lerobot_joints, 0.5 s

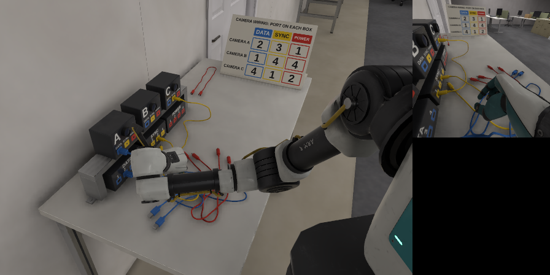R joints 6 31 79 -13 -105 158, 329 -596 61, 21 -50 -84, -92 -39 0, 1, tips 16 34 124, 16 58 125, 6 43 74, -10 41 66, -21 39 59. Torso joints 452. Base. Camera 339 120 722, -15 -77 -62, -98 18 1
{"j1.pos": 5.7, "j2.pos": 31.0, "j3.pos": 78.7, "j4.pos": -13.4, "j5.pos": -105.1, "j6.pos": 158.0, "grip.pos": 2, "thumb_x.pos": 15.6, "thumb_y.pos": 34.4, "thumb_z.pos": 123.5, "index_x.pos": 16.2, "index_y.pos": 58.4, "index_z.pos": 124.6, "middle_x.pos": 6.1, "middle_y.pos": 43.4, "middle_z.pos": 74.1, "ring_x.pos": -9.8, "ring_y.pos": 40.5, "ring_z.pos": 65.6, "little_x.pos": -21.0, "little_y.pos": 38.9, "little_z.pos": 58.9, "t1.pos": 451.9, "forward.pos": 0.0, "left.pos": 0.0, "turn_left.pos": 0.0}

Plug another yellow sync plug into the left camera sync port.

{"j1.pos": 6.2, "j2.pos": 30.9, "j3.pos": 76.9, "j4.pos": -13.7, "j5.pos": -103.4, "j6.pos": 158.1, "grip.pos": 7, "thumb_x.pos": 15.4, "thumb_y.pos": 30.9, "thumb_z.pos": 124.7, "index_x.pos": 15.1, "index_y.pos": 62.3, "index_z.pos": 125.5, "middle_x.pos": 6.0, "middle_y.pos": 43.4, "middle_z.pos": 74.8, "ring_x.pos": -9.9, "ring_y.pos": 40.7, "ring_z.pos": 66.5, "little_x.pos": -20.7, "little_y.pos": 38.8, "little_z.pos": 59.1, "t1.pos": 451.9, "forward.pos": 0.0, "left.pos": 0.0, "turn_left.pos": 0.0}
